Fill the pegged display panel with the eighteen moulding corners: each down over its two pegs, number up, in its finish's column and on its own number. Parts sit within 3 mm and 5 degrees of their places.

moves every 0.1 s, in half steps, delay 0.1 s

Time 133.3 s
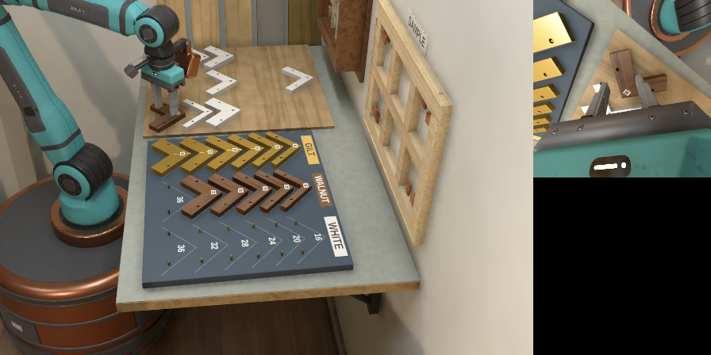C539 R437726599500600500421500561046

R498502504
hold
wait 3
R500500497
hold
hold
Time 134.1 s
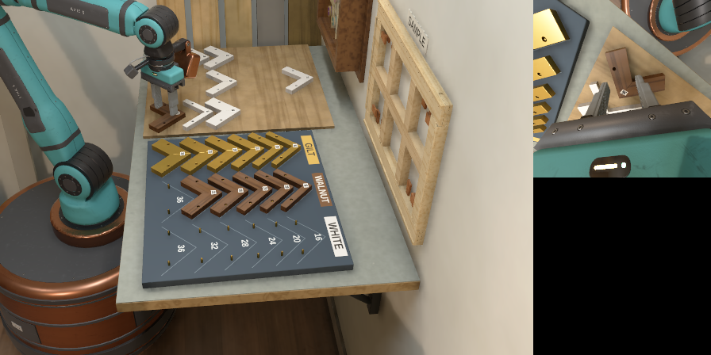C539 R437727600500600500421500561046

hold
hold
R497512500
R497526500500502500500
R497538500
R497542500
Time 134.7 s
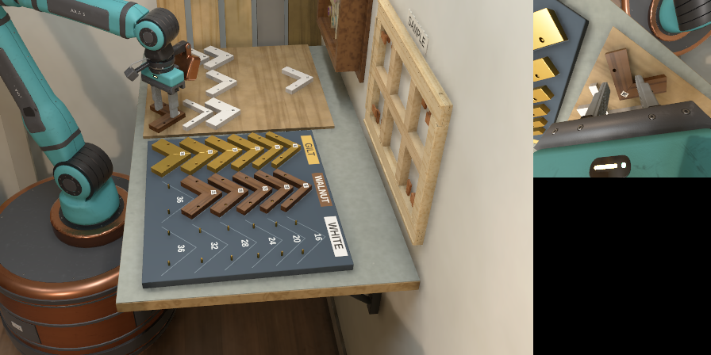C539 R437729600500600500421500561046

R498536501
R498526501
R500516500
R499510498
hold
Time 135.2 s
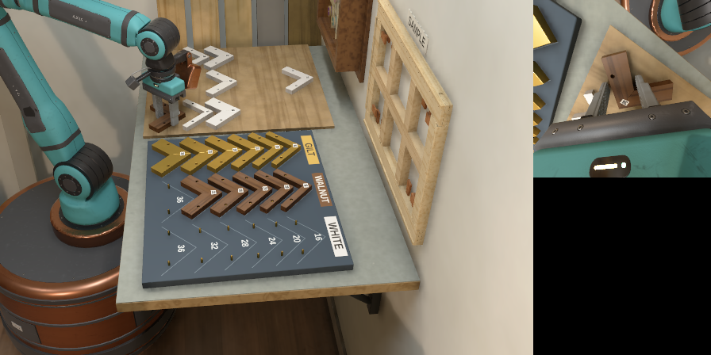C539 R437735600500600500421500562046

hold
hold
R500498500500500500460
R500498500500500500460
R500498500500500500465
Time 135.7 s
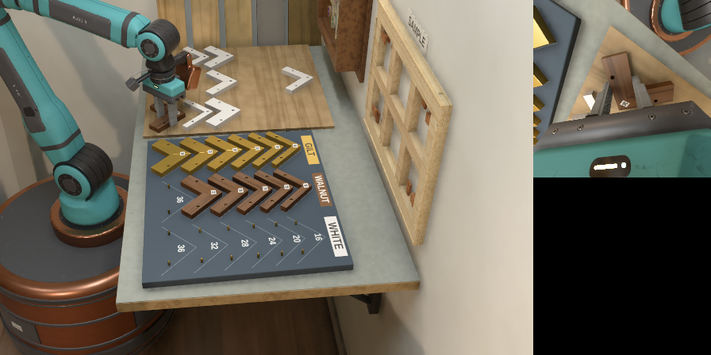C539 R437735600500600500421500562035

hold
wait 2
R497482500
R499466498
R498446494
R500436484
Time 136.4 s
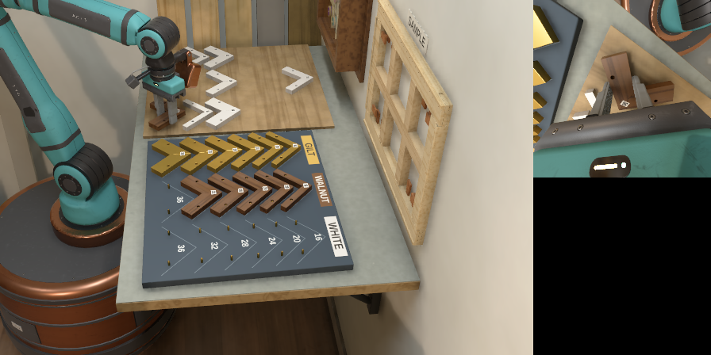C539 R437733600500600500421500562035

R505436461
R510444434
R516458404
R519472378
R521484362
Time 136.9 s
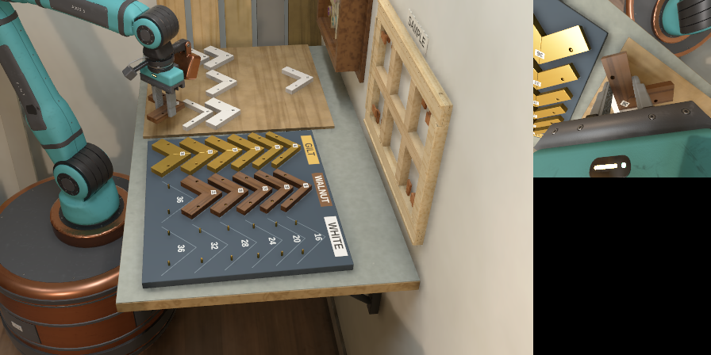C539 R439722591500600501421500562035

R522492353
R523498350
R521498349497498500500
R521500349
R522500349
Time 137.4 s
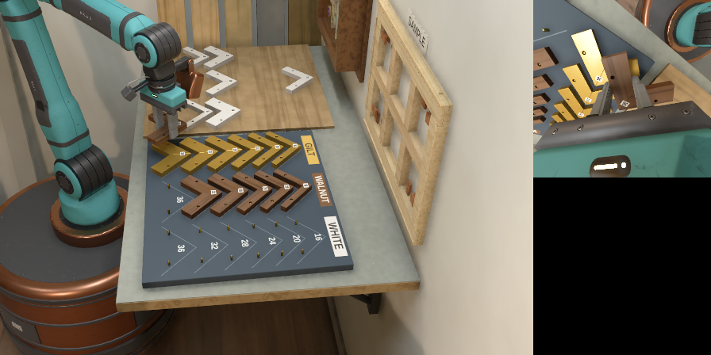C539 R443721564500600501421500561035

R522498349
R523500349
R522502352
R522506355
R519516367
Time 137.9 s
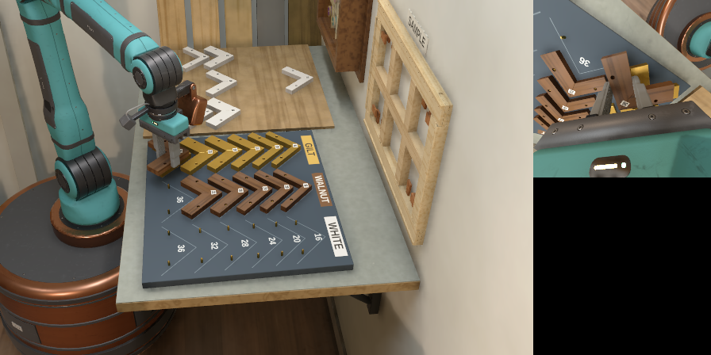C539 R448721536500600501421500561035

R518526383
R514532406
R510532431
R506524455
R503516475
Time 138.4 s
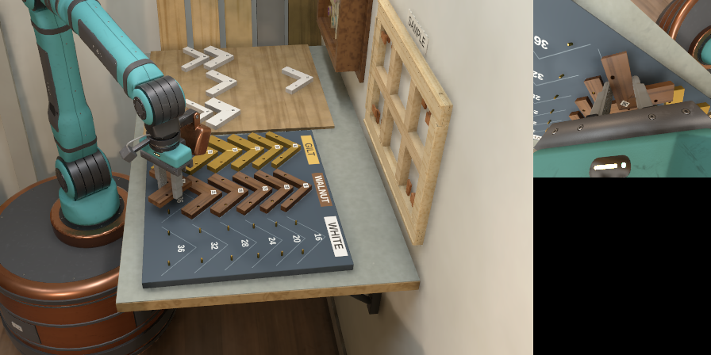C539 R451726516500600500421500561035

hold
hold
R497498500
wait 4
R497496502
R496496505
hold
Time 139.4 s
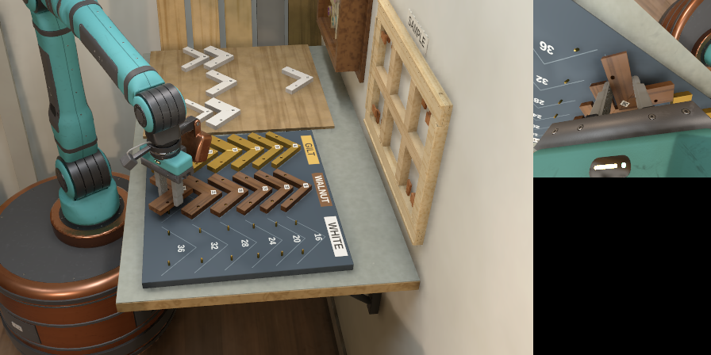C539 R452728513500600500421500561035

hold
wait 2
R497500500
R497504500
R497510500
R497512500
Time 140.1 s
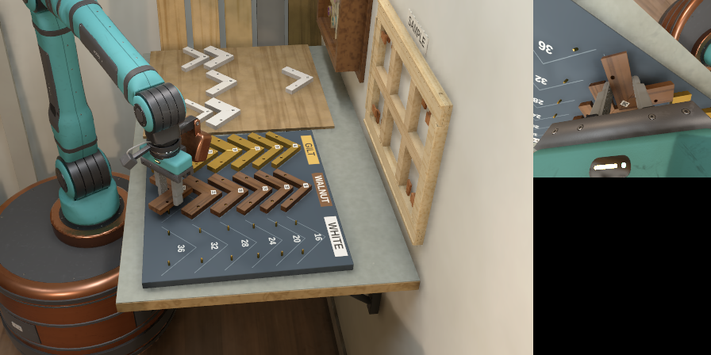C539 R452728514500600500421500561035

R498514501
R498512501
R498512501
R498512501
R498512501
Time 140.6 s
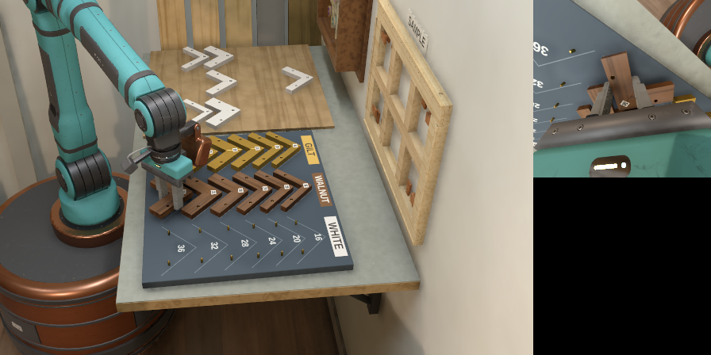C539 R452731513500600500421500561035

R498510501
hold
hold
R498498501
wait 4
R498498501500500500510
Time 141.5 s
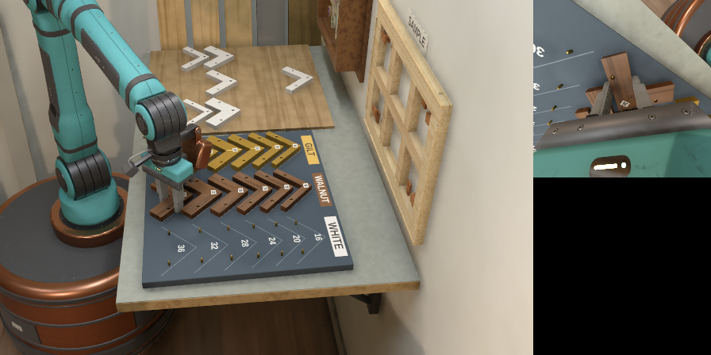C539 R452733513500600500421500561035

R498498501500500500504
hold
hold
R497490502
R496474501
R495458504
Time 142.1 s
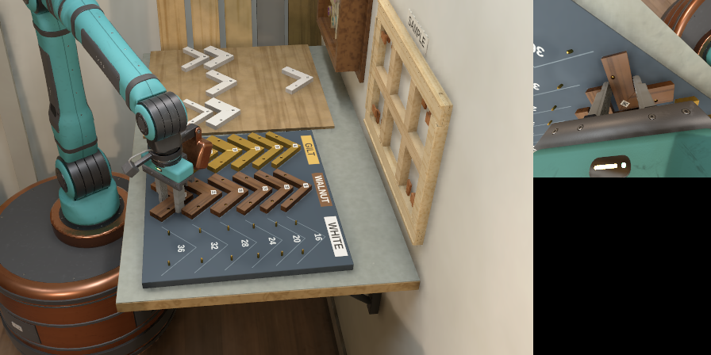C539 R452733513500600500421500561039

R496446508
R498444524500500500485
R501448550
R504458580
R507470611
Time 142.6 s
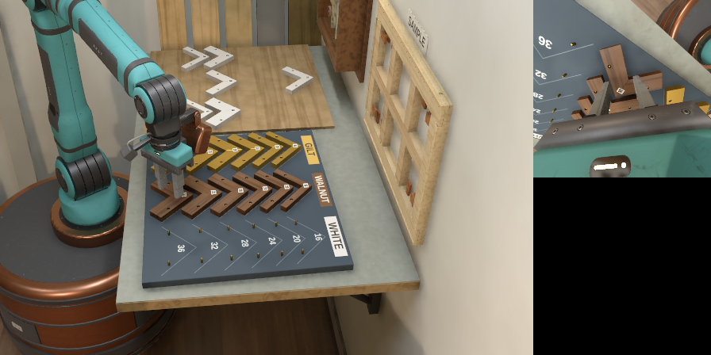C539 R452724517500600500421500561039

R508480632
R508490645
R507494651
R509496652
R509498652
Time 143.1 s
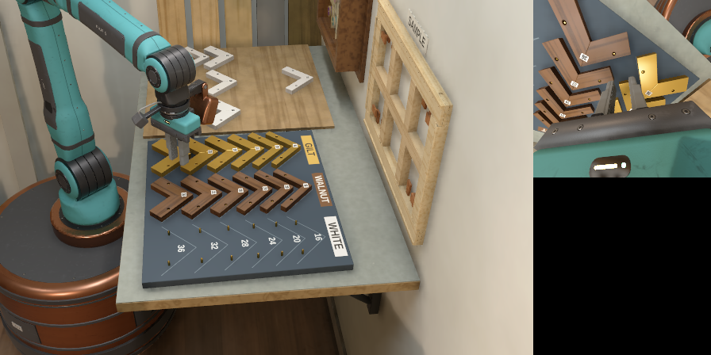C539 R454721542499600500421500561024

R509498652502502499500
R507498654
R507498654
R508500653
R509502651
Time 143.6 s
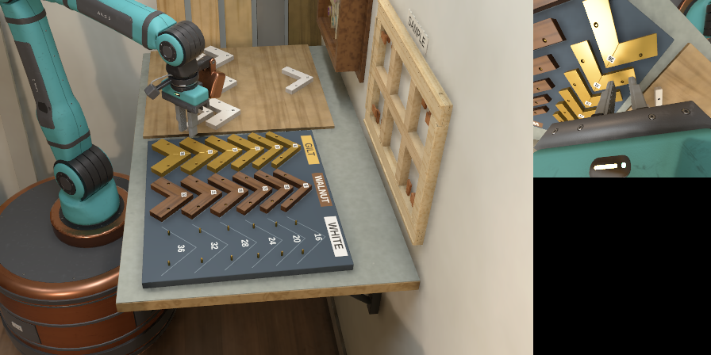C539 R456721570500600499421500562024

R508506643
R507516629
R505522610
R505526588
R504524563
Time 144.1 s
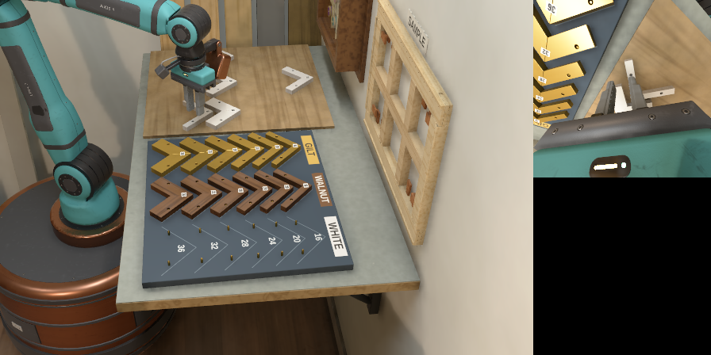C539 R457724595500600499421500562024

R502518539
R499510521
hold
R498500504
hold
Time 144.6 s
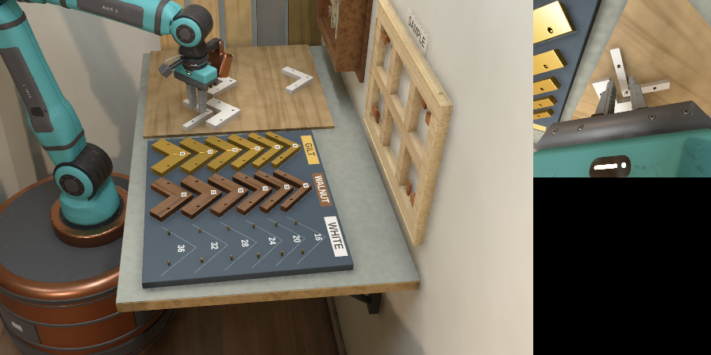C539 R458727602500600500421500562024

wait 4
R499498498
hold
hold
R500512500
R500526500
R498538501
R497542500
R497536500
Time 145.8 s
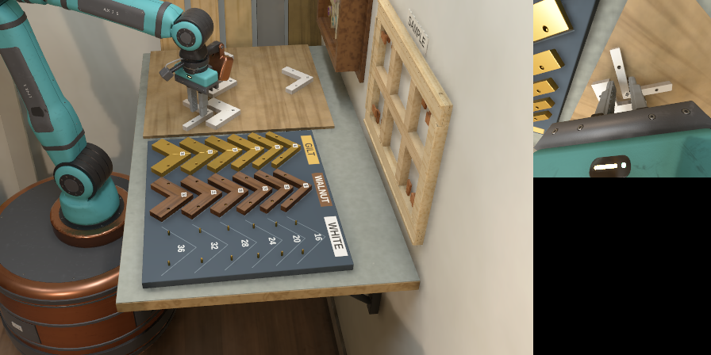C539 R458730602500600500421500562024

R497526500
R497516500
hold
hold
R500500500
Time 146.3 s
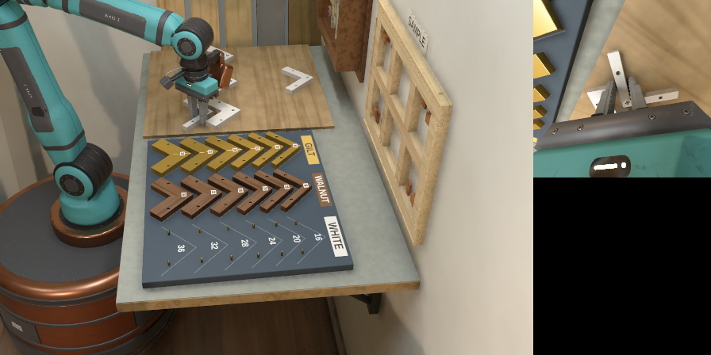C539 R458735602500600500421500562024

R500500500500502500476
hold
hold
hold
hold
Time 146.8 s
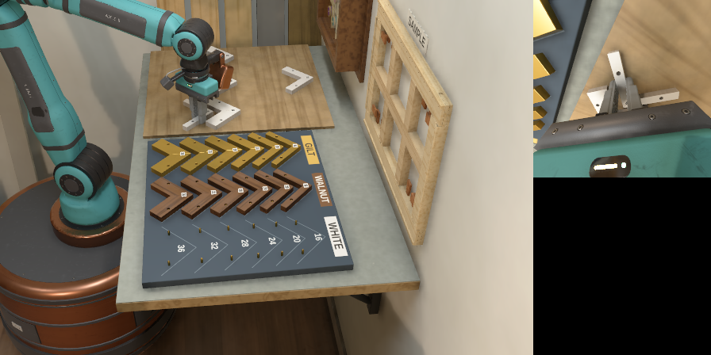C539 R458735602500600500422500562015

hold
R497484500
R499466498
R501446494
R506434488
R517434466
R531442442
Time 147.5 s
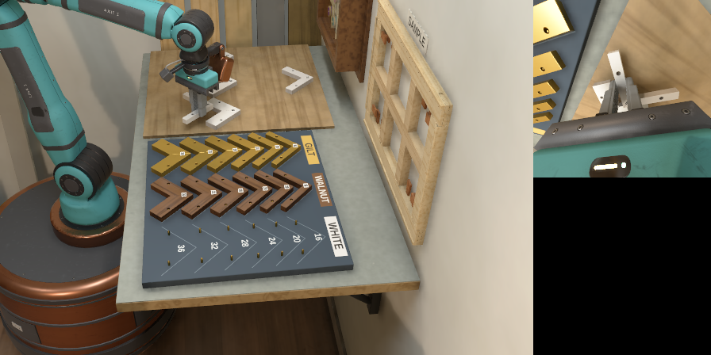C539 R459728601500600500422500562015

R548458413
R561472390500498500500
R570484376
R572492369
R573496366
